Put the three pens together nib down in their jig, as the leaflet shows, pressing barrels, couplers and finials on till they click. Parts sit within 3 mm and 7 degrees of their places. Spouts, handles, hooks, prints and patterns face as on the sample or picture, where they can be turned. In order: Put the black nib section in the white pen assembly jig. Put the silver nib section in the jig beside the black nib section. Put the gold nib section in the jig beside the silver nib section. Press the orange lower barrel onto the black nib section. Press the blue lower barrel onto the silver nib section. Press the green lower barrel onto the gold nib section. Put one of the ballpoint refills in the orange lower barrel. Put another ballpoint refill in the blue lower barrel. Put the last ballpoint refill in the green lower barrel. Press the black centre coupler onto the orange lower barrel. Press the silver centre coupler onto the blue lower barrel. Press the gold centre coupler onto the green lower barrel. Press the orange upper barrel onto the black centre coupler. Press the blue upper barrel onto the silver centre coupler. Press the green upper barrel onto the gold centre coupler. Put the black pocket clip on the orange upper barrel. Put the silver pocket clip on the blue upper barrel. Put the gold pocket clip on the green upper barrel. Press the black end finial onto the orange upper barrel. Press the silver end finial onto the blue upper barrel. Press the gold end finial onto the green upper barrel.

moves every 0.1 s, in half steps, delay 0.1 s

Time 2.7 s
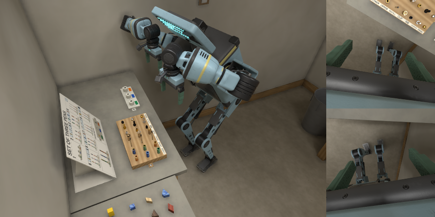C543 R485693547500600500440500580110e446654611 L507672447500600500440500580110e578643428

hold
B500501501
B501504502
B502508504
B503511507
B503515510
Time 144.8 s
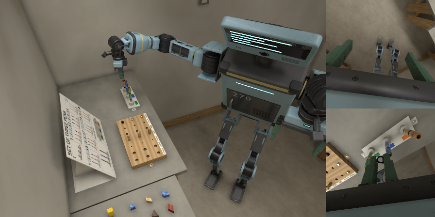C543 R436703539500600499500501600015e504667567 L599651359500600500415500553110e668631364

R484490594e515474513
R487500572500500500500
R494510544
R496506520
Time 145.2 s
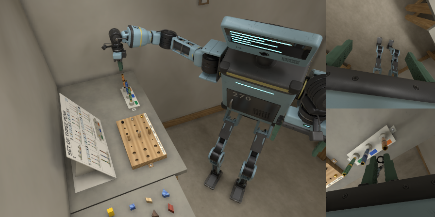C543 R433702557500600499500501600015e507662570 L599651359500600500415500553110e668631364

hold
hold
hold
R497508501501498498500
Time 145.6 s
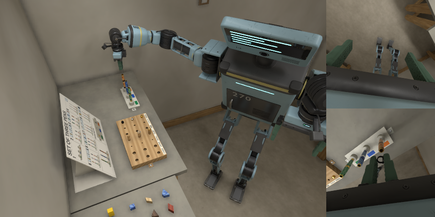C543 R433703558500600500500500600015e507662570 L599651359500600500415500553110e668631364

R496516505499496496500
R497516503
R499516502
R501524498
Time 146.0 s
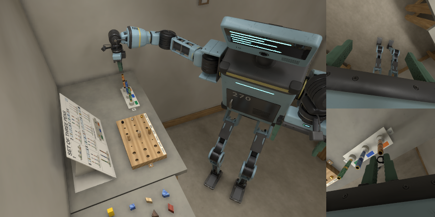C543 R432706559502600500499500600015e506662569 L599651359500600500415500553110e668631364

R501534498
R502534501
R501526503
R500518500
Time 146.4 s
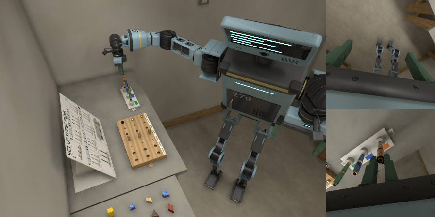C543 R433712559502600500499500600015e507662570 L599651359500600500415500553110e668631364

R501512498
R501506498
hold
R497506501
hold
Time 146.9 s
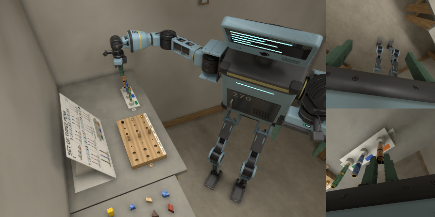C543 R433714558502600499499501600015e507662570 L600651359500600500415500553110e668631364

hold
R499500502
R500490500
R503470499e500502500
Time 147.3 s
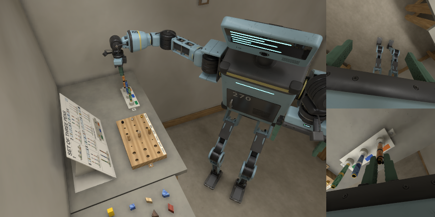C543 R433714559502600499499501600015e507662570 L599651359500600500415500553110e668631364

R505452497
R505452497
R503462499
R501480498
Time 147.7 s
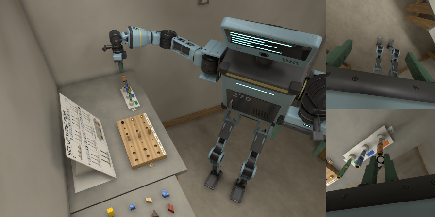C543 R433704558502600499499501600015e507662570 L600651359500600500415500553110e668631364

hold
R500500500
hold
R500502500
R503516497
R508530496
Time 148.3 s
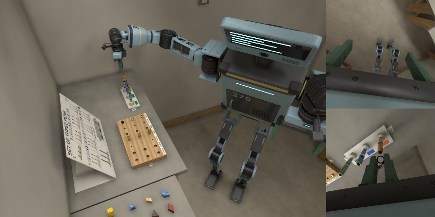C543 R434703558502600500499500600015e507661570 L599651359500600500415500553110e668631364

R507536498
R502534501
R500526500
R500518500e499508502
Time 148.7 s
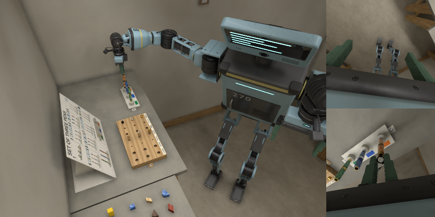C543 R435710557502600500499500600015e508662571 L599651359500600500415500553110e668631364

R500512500e500512500
R500508500e498504499
hold
hold
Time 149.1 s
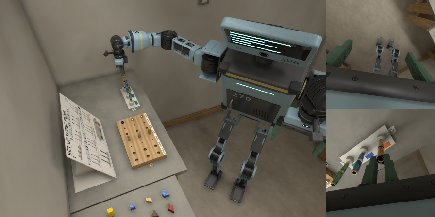C543 R435713558502600500499500600015e508663571 L599652359500600500415500553110e668632363

R500502500
hold
hold
hold
R503502499
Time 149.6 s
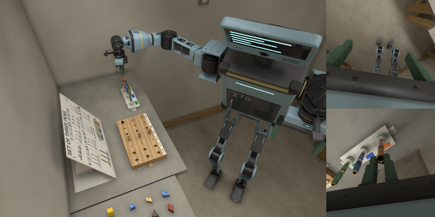C543 R435713558502600499499501600015e508663571 L599651359500600500415500553110e668631364

hold
R502502501
R502502501
R500504500
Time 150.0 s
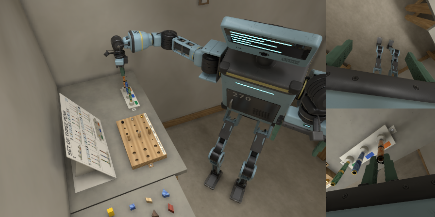C543 R435714557502600499499501600015e509663572 L599651359500600500415500553110e668631364

hold
R500504500
R500504500
hold
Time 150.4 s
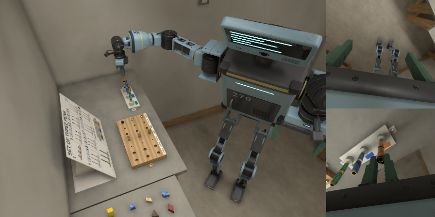C543 R435714557502600499499501600015e509663572 L599651359500600500415500553110e668631364

hold
R500504500
R500506500
R500508500
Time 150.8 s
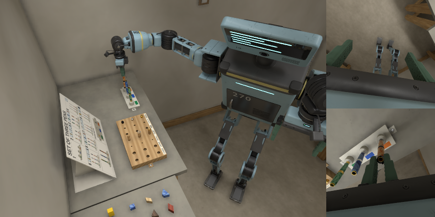C543 R435714557502600499499501600015e509663572 L599651359500600500415500553110e668631364

hold
hold
hold
R499502502500500500512
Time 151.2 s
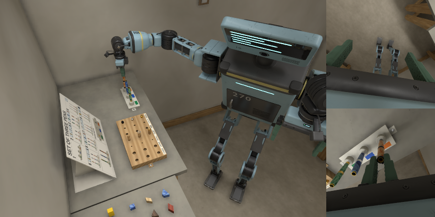C543 R435715557502600499499501600015e509663572 L600651359500600500415500553110e668631364

hold
R500500500
hold
R500496500
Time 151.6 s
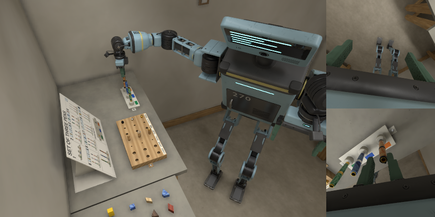C543 R435715557502600499499501600027e509663572 L599651359500600500415500553110e668631364

R500486500
R499476496
R507476473
R515484448
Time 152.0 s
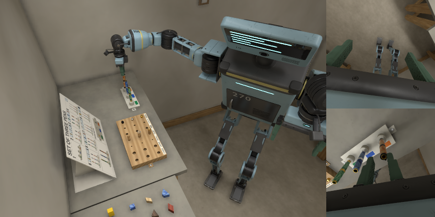C543 R435711556502600499499501600027e509663572 L599651359500600500415500553110e668631364

R523494423
R526500406e492506493
R528504400e487508489
R529508398e485504487
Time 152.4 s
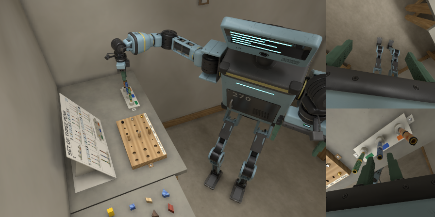C543 R440710539502600500499500600027e508663571 L599651359500600500415500553110e668631364

R529508398e479500481
R530508400500502500500e473504474
R529506398
R528508400
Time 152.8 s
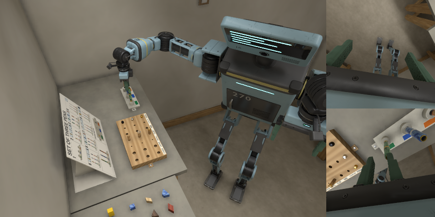C543 R446711516501600500500500600027e504663567 L599651359500600500415500553110e668631364

R530510400
R529508398
R529508398
R528510400
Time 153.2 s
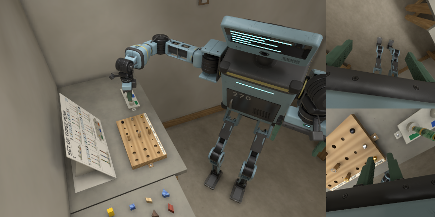C543 R452713494501600500500500600027e496663558 L599651359500600500415500553110e668631364

R528514400
R528518400499500502500
R528522402
R529526404
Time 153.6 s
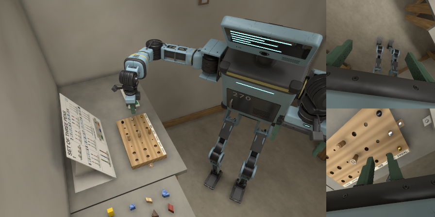C543 R459717471500600500500500600027e487664544 L599651359500600500415500553110e668631364

R527536410500502500500
R524546419
R515546448
R508538475e495506477
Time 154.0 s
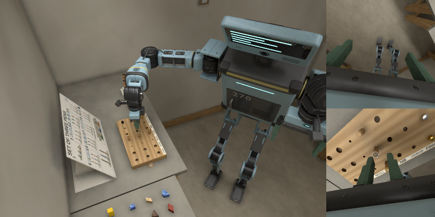C543 R464725453500600501500499600027e481667528 L599651359500600500415500553110e668631364

R502520492e498498493
hold
hold
hold
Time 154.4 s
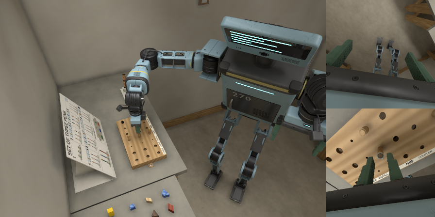C543 R464729451500600500501500600027e481668525 L599651359500600500415500553110e668631364

R498512499
R498524499
R499522502
R500514500
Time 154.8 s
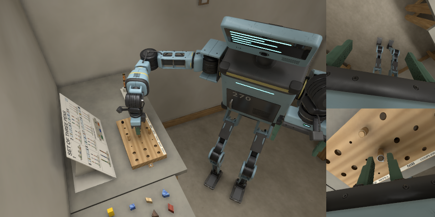C543 R464732451500600500501500600027e481668525 L599651359500600500415500553110e668631364

R500506500
hold
R500500500500500500485
hold
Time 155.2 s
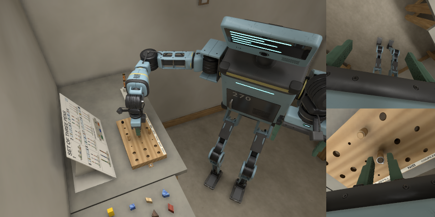C543 R464734451500600500501500600024e481669525 L599651359500600500415500553110e668631364

hold
hold
R500498500
R500486500
R500472500
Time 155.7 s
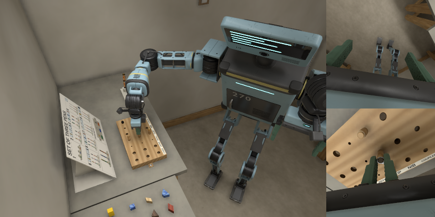C543 R464733451500600500500500600015e481669525 L599651359500600500415500553110e668631364

R500458500
R498450506
R493452529
R486460556
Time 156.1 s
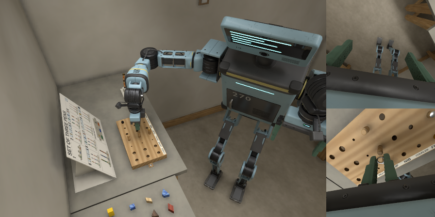C543 R464724452500600500500500600015e481667526 L599651359500600500415500553110e668631364

R478464581
R471468596
R472472600500500500500
R471472602
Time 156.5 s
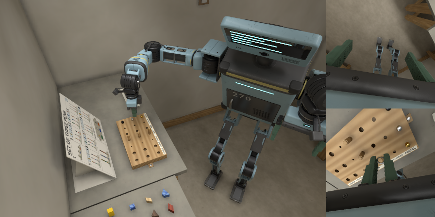C543 R459716471500600500501500600015e485665540 L599651359500600500415500553110e668631364

R471472602
R471472602
R471472602e538502559
R471472602
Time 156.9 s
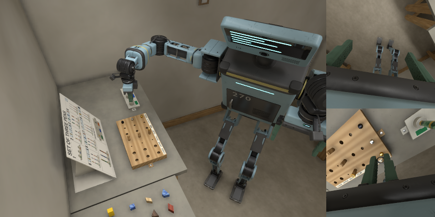C543 R453710493500600500501500600015e493663555 L599651359500600500415500553110e668631364

R472472600
R474472601
R471474602
R471476602
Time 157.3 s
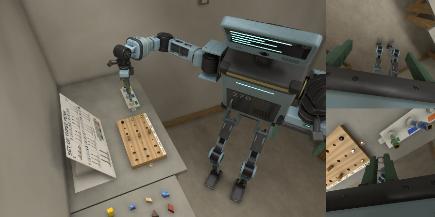C543 R447704516500600499501501600015e502663565 L599651359500600500415500553110e668631364

R471484602
R473492596
R481506572
R489516541
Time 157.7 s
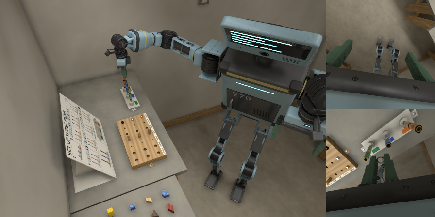C543 R441701537500600499501501600015e507662570 L599651359500600500415500553110e668631364

R494514517
hold
hold
hold
R500512500
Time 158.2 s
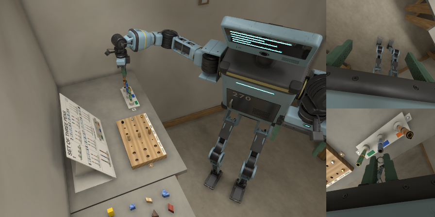C543 R440703541500600500501500600015e509662572 L599651359500600500415500553110e668631364

R500526500
R498534499
R500536500
R500532500
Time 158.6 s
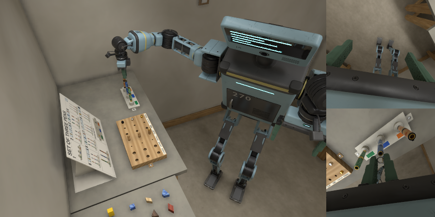C543 R440708541500600500501500600015e509662572 L599651359500600500415500553110e668631364

R500522500
R500512500
hold
hold
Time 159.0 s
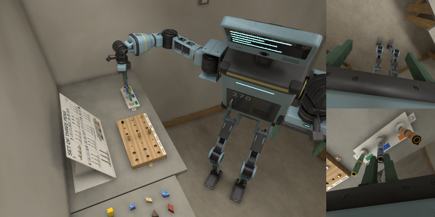C543 R440713541500600500501500600015e509662572 L599651359500600500415500553110e668631364

hold
R501502498
R501504498
R501508498
R500510500
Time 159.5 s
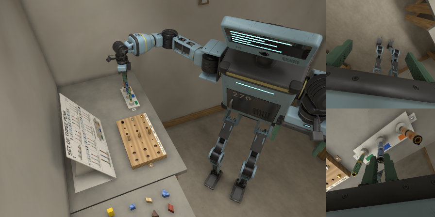C543 R440714541500600500501500600015e509662572 L599651359500600500415500553110e668631364

hold
R500502500
hold
hold
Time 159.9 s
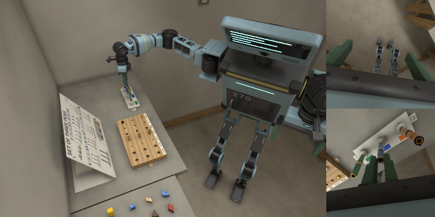C543 R440715540500600500501500600015e509662572 L599651359500600500415500553110e668631364

R500500500500500500512
hold
hold
hold
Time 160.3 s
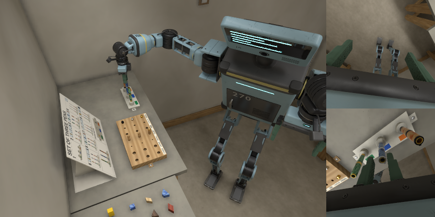C543 R440715540500600500501500600027e509662572 L599651359500600500415500553110e668631364

R500494500
R500480500
R506470487
R516470465
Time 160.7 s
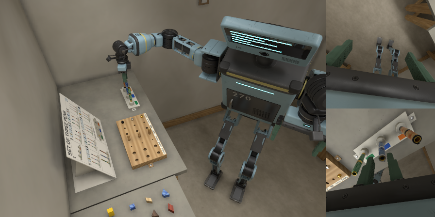C543 R441712540500600500501500600027e509662572 L599651359500600500415500553110e668631364

R528480440
R538496416e492506493
R544510405e483510486
R544518403
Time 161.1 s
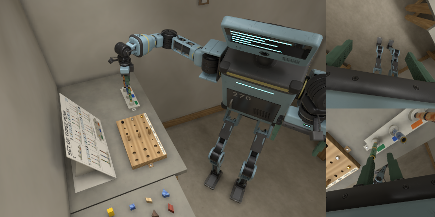C543 R447709525500600500501500600027e508662571 L599651359500600500415500553110e668631364

R545522401
R544524403
R544526403
R544526403
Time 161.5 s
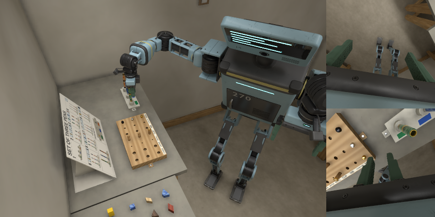C543 R457714504500600500501500600027e503662566 L599651359500600500415500553110e668631364

R544526403
R544526403
R544524405
R544524405
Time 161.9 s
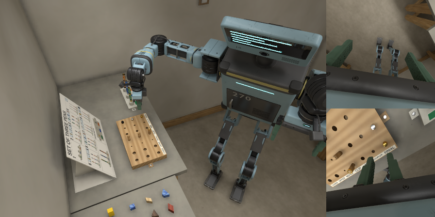C543 R466719482500600500501500600027e494663555 L599651359500600500415500553110e668631364

R544526403
R543530407
R535530423
R523528449e483508455
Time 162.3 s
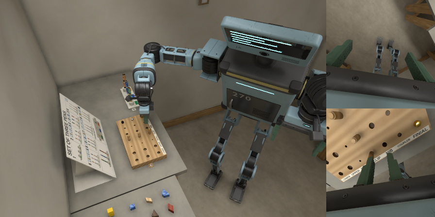C543 R475726461500600500501500600027e485666539 L599651359500600500415500553110e668631364

R511520472e492502474
R503508490e497498491
hold
hold
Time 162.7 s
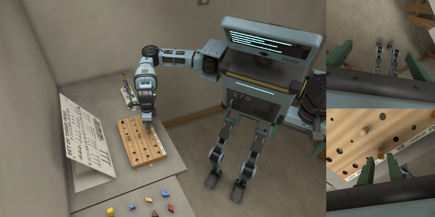C543 R478729456500600500501500600027e482667532 L599651359500600500415500553110e668631364

hold
hold
R501512498
R501522498
R500522500
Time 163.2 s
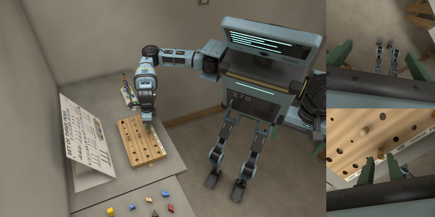C543 R478730456500600500501500600027e482667532 L599651359500600500415500553110e668631364

R500514500
R500506500
hold
R500500500500500500485
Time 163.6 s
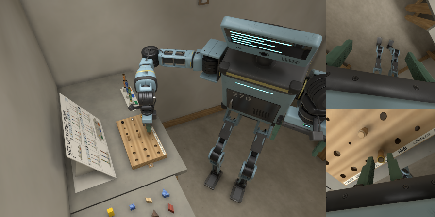C543 R478733456500600500501500600027e482668531 L599651359500600500415500553110e668631364

hold
hold
hold
R500498500
R500486500
